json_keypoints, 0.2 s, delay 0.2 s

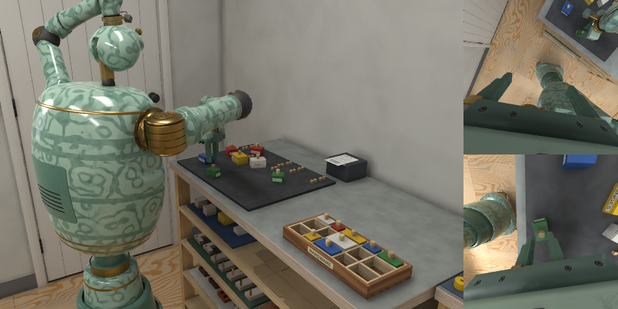R 516 12 93, 1 -1 -100, 100 -2 1, 26. L 287 240 485, 10 0 -100, 0 -100 0, 110. Base. Camera -637 -1042 680, 72 60 -34, 63 -77 -1
{"right": {"points": [515.6, 13.3, 213.3, 493.3, 12.8, 93.2, 539.6, 11.9, 93.5]}, "left": {"points": [275.4, 240.2, 604.5, 287.3, 174.8, 485.3, 286.6, 304.8, 484.8]}, "base": [0.0, 0.0, 0.000]}

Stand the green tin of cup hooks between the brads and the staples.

{"right": {"points": [516.7, 10.2, 205.5, 494.5, 10.2, 85.3, 540.8, 8.7, 85.7]}, "left": {"points": [275.2, 240.2, 604.5, 287.2, 174.8, 485.3, 286.5, 304.8, 484.8]}, "base": [-0.1, 0.0, 0.000]}
